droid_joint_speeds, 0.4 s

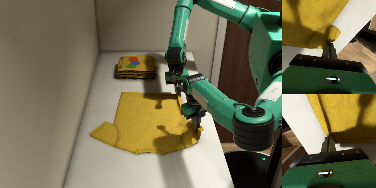R joints 111 15 -127 109 -69 57 -15, 469 -35 26, -14 -1 -99, 99 5 -14, 4. L joints 99 62 -109 133 -87 78 10, 392 246 57, -12 -7 -99, -85 -51 13, 4. Torso joints 553. Base. Camera 492 1264 862, 11 -83 -54, -99 -12 -1

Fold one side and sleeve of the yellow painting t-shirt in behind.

[-0.08, 0.02, 0.08, -0.18, 0.23, 0.20, -0.24, 0.99, 0.05, -0.07, 0.08, -0.26, 0.34, 0.11, -0.46, 0.99, 0.005, 0.000, 0.000, 0.000]
